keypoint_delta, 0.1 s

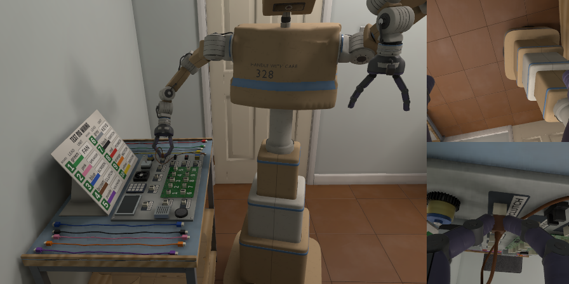R -273 738 1366, -4 74 -67, 100 6 0, 5, tips 0 -10 145, 0 11 145. L 468 356 912, 0 100 0, -96 0 27, 126, tips 0 75 146, 0 -74 147. Base. Camera 772, -2 45 89, 100 5 0

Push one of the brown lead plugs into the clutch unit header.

R499499500506501501496501501t500529482i500459470 L498500500 B500500500
